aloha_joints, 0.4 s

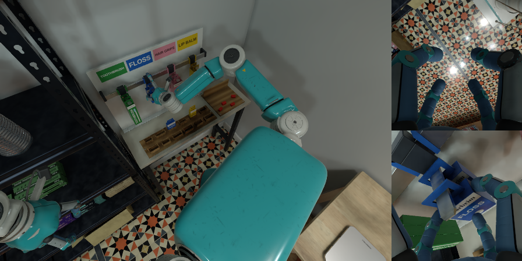R joints 99 39 -106 96 35 -70 -67, 636 -160 282, 86 -18 -48, -47 10 -88, 124, tips 0 -98 105, 31 0 124, 0 39 123, -31 0 124. L joints 110 95 -64 114 -51 115 -37, 294 359 516, 1 0 -100, 0 -100 0, 48, tips 0 31 123, 30 0 124, 0 -30 124, -30 0 124. Torso joints 575. Base. Camera 61 186 976, 33 -39 -86, -75 -67 1
[1.912, 1.654, -1.109, 1.982, -0.889, 2.009, -0.639, 0.38, 0.000, 0.031, 0.123, 0.030, 0.000, 0.124, 0.000, -0.030, 0.124, -0.030, 0.000, 0.124, 1.726, 0.680, -1.842, 1.672, 0.618, -1.225, -1.163, 0.98, 0.000, -0.098, 0.105, 0.031, 0.000, 0.124, 0.000, 0.039, 0.123, -0.031, 0.000, 0.124, 0.575, 0.000, 0.000, 0.000]

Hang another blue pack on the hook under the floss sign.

[1.912, 1.654, -1.109, 1.983, -0.889, 2.009, -0.639, 0.38, 0.000, 0.031, 0.123, 0.031, 0.000, 0.124, 0.000, -0.031, 0.124, -0.031, 0.000, 0.124, 1.716, 0.675, -1.842, 1.623, 0.618, -1.189, -1.186, 0.98, 0.000, -0.099, 0.105, 0.019, 0.000, 0.120, 0.000, 0.039, 0.123, -0.019, 0.000, 0.120, 0.575, 0.000, 0.000, 0.000]
